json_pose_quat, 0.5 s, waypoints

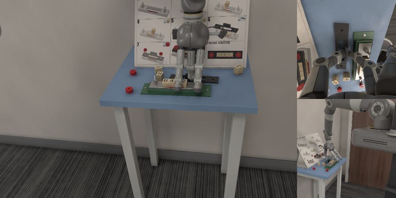R 623 -265 32, -8 -1 -100, -99 -14 8, 3, tips 0 -14 175, 30 119 162, 0 12 177, -30 116 165. Base. Camera -114 -489 477, 72 40 -57, 42 -90 -11
{"arm": {"position": [0.623, -0.265, 0.032], "rotation": [0.033, 0.755, -0.654, -0.027], "gripper": 0.003, "thumb": [0.000, -0.014, 0.175], "index": [0.030, 0.119, 0.162], "middle": [0.000, 0.012, 0.177], "ring": [-0.030, 0.116, 0.165]}, "base": [0.000, 0.000, 0.000]}

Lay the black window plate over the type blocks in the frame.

{"arm": {"position": [0.623, -0.266, 0.072], "rotation": [0.035, 0.824, -0.565, -0.022], "gripper": 0.000, "thumb": [0.000, 0.004, 0.167], "index": [0.030, 0.103, 0.172], "middle": [0.000, -0.016, 0.163], "ring": [-0.030, 0.108, 0.170]}}
